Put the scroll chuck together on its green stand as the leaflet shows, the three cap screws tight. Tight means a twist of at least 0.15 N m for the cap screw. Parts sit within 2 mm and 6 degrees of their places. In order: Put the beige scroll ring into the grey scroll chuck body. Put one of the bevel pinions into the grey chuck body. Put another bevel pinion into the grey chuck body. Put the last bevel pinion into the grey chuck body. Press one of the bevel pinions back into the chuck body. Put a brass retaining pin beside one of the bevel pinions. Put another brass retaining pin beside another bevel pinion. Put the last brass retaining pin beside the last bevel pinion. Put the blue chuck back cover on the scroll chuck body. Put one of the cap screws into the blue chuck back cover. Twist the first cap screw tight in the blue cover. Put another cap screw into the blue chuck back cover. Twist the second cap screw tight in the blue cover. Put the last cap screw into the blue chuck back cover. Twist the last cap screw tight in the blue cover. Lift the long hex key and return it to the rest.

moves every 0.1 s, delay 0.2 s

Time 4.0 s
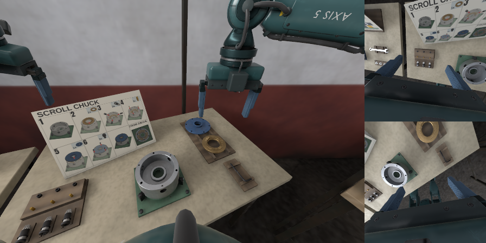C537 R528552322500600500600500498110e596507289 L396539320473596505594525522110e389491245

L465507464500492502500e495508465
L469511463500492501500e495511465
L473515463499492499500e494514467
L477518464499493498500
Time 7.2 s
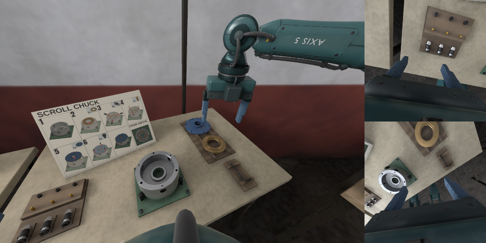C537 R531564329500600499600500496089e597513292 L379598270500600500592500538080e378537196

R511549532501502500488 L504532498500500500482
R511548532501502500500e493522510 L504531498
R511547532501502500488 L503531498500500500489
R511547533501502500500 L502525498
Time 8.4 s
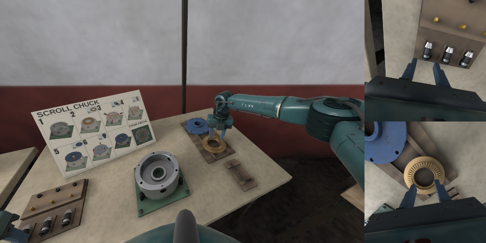C537 R543618366500600499599500489046e585544306 L382624268500600500592500538042e375538201

hold
R499508500
R498517500
R498520499
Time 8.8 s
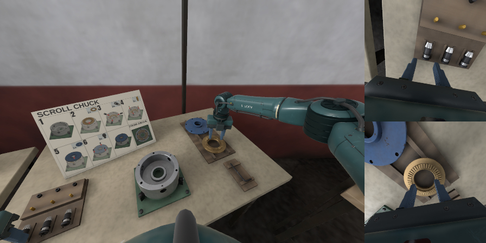C537 R543620366500600500599500489046e584545306 L382624268500600500592500538042e375538201

R499517500
R499510500
R500503500500500500524
hold
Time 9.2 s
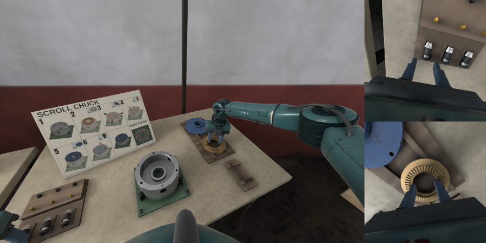C537 R543627366500600500599500489046e583549306 L382624268500600500592500538042e375538201

hold
hold
hold
hold
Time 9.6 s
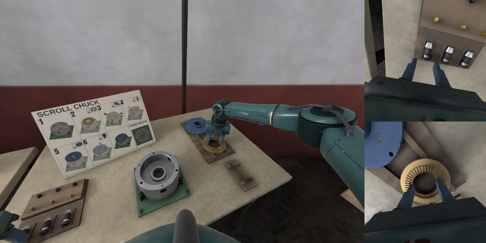C537 R543627366500600500599500489055e583549306 L382624268500600500592500538042e375538201

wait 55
R500491499
R498482498
R490477495
R480477488e500482500 Le500500501
R470475480
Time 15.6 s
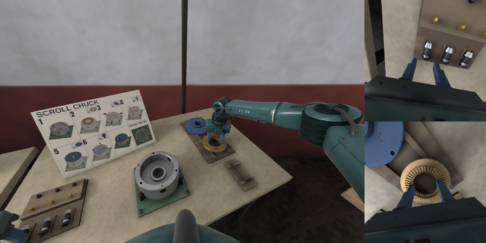C537 R542623365500600500599500489055e584547306 L382624268500600500592500538042e375538200

R462471474
R458469469
R456468468
R455468468
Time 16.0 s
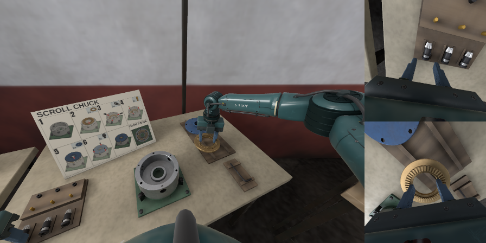C537 R528613356500600500599500489055e583540306 L382624268500600500592500538042e375538200

R455469468500500500500
R454471466
R453475466e472480501
R451486465e466487502
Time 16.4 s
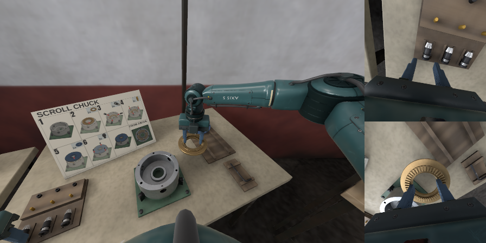C537 R509600341500600500599500488055e576532307 L382624268500600500592500538042e375538201

R451497465
R455507467
R462512473
R472511480 L500500500
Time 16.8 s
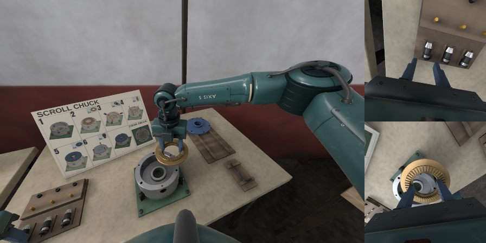C537 R488597326500600500599500488055e562527308 L382624268500600500592500538042e375538201

R482506487
R492502494
R498499498
hold
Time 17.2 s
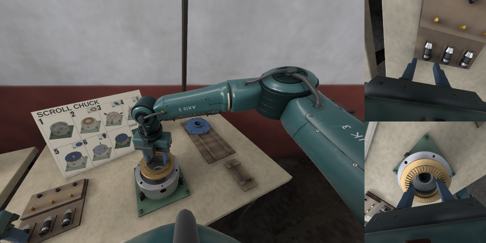C537 R477602318500600500599500488055e550529308 L382624268500600500592500538042e375538201

hold
hold
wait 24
R500505499
R499513498
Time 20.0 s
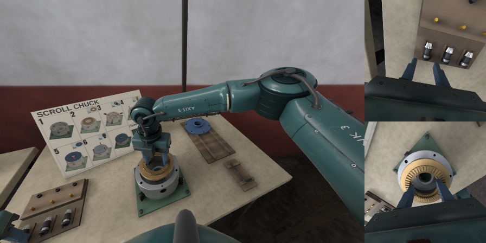C537 R477602318500600500599500489055e550529308 L382624268500600500592500538042e375538201

R499515498
R500512499
R500513500
R500515500
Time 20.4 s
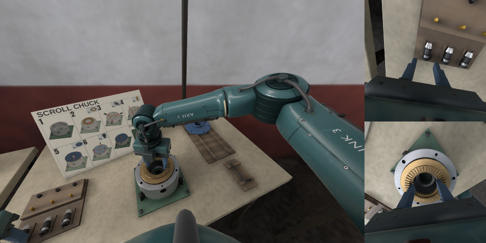C537 R477609317500600500599500489055e549533309 L382624268500600500592500538042e375538201

R500514500
R500511500
R500509500
R500508499
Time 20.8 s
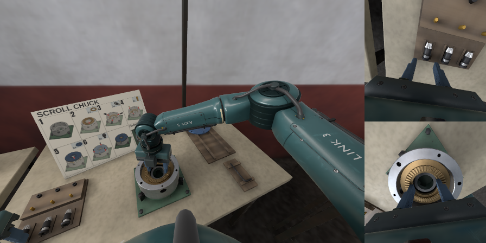C537 R476615318500600500599500488055e548536309 L382624268500600500592500538042e375538201

R500504500
hold
hold
hold
R500500500500500500490
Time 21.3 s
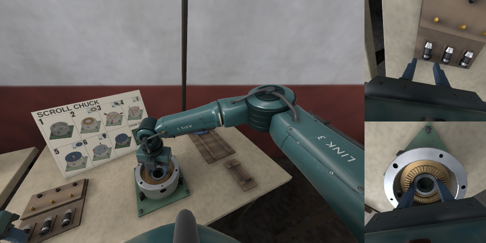C537 R476618318500600500599500488055e548538310 L382624268500600500592500538042e375538201

hold
R500500500500500500494
hold
hold
hold
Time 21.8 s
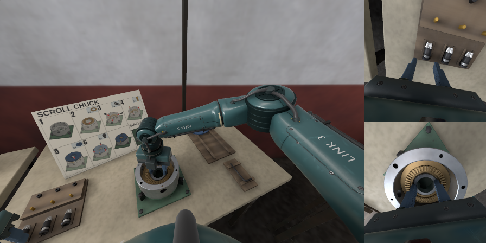C537 R476618318500600500599500488046e548538310 L382624269500600500592500538042e375538201

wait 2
R500490499 L500506499500500500491
R500480499 L500512499500500500490
R502474500e504481498 L500513499
R505473500e507481498 L500511499
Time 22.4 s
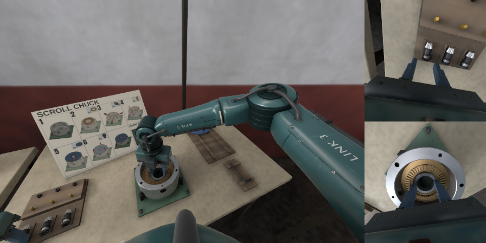C537 R476615317500600500599500488046e548537309 L382626268500600500592500538038e374538201

R515478500 L500506500
R527485500 L500501500500500500468
R540488500
R549488500
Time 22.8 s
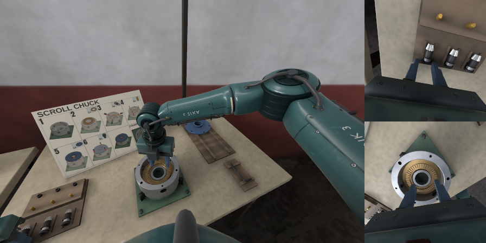C537 R481605318500600500599500488046e552530309 L382630268500600500592500538028e374539203

R555488500 L500500500
R557488500
R558488500e555490481
R558488500
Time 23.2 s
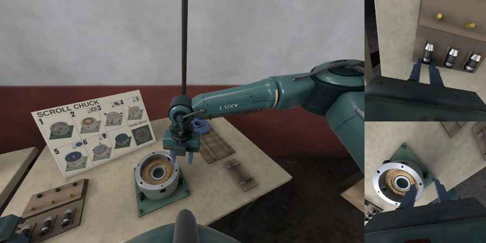C537 R503599318499600500599501488046e573526307 L382630268500600500592500538021e373539203

R558488500
R558488500
R559488500e548500465
R557488499e543501463
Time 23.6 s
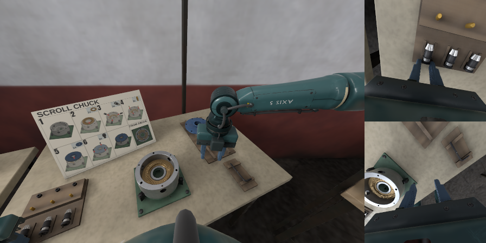C537 R529594318499600500599501488046e597523297 L382630268500600500592500538021e373539203

R552489499e536504465
R545490500e529507469
R533493500e520506477
R522496500e511502485
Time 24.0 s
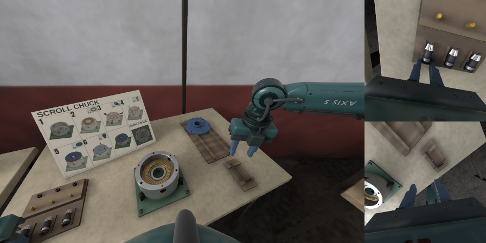C537 R554588318499600500599501488046e618526278 L382630268500600500592500538021e373539203

R511498500
hold
R500500501
hold
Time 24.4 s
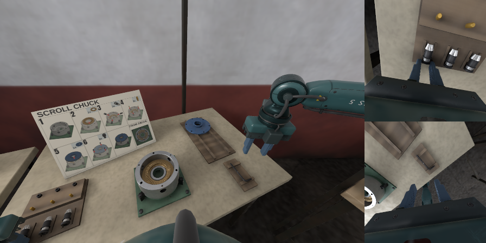C537 R560587318500600500599500488046e622526274 L382630268500600500592500538021e373539203

L500499500
L500493500
L503486502
L511486507
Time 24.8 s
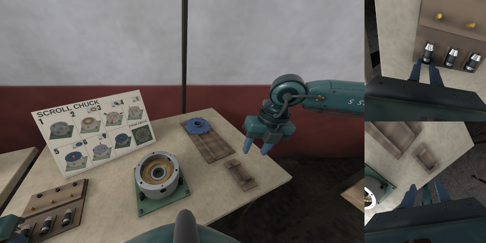C537 R560587318500600500599500488046e621526274 L382629268500600500592500538021e374539203

L520488513e495504508
L532488521e490508519
L541486526e487510532
L547484530e485512543
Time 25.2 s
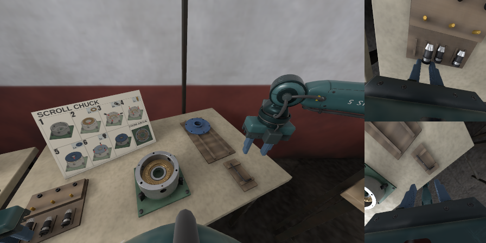C537 R560587318500600500599500488046e621526274 L388624272500600500592500539021e373539204

L549483531
L550482530
L552482528500501499500
L554480524
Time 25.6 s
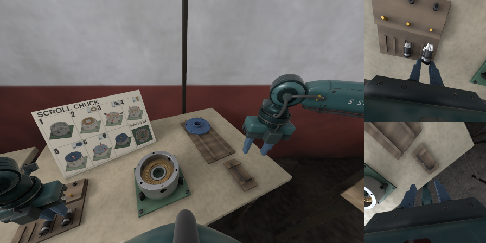C537 R560587318500600500599500488046e621526274 L409616285499600500592501538021e367544223

L555479518
L556478511
L557477506e523495568
L558479502e531492568
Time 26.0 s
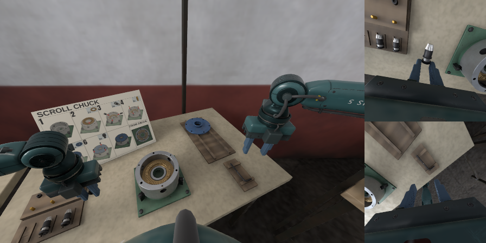C537 R560587318500600500599500488046e621526274 L436606295500600500593500538021e370547260

L557483500e538493563
L554493500e541496556
L548503500
L536508500
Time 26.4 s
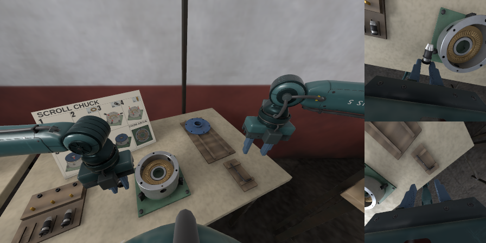C537 R560587318500600500599500488046e621526274 L460600296500600500593500537021e386544288

L522507500500501500500
L510504500
L503501500
hold
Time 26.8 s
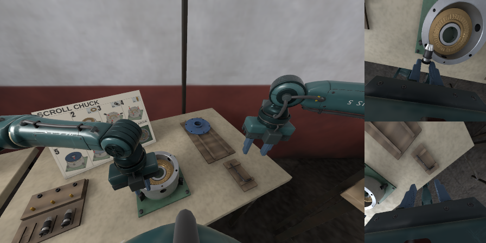C537 R560587318500600500599500488046e621526274 L471602296499600500593501537021e397546298

hold
L509498495
L520497489501499500500
L531496485
L536496483
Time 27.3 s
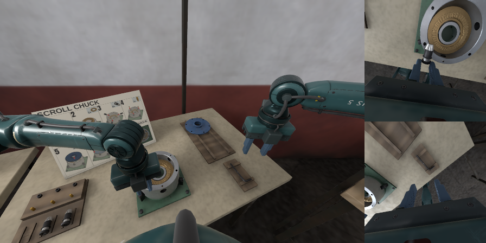C537 R560587318500600500599500488046e622526274 L473602295500600500593500537021e399546299

L531505484
L522516488e528507511
L512526494
L504531499
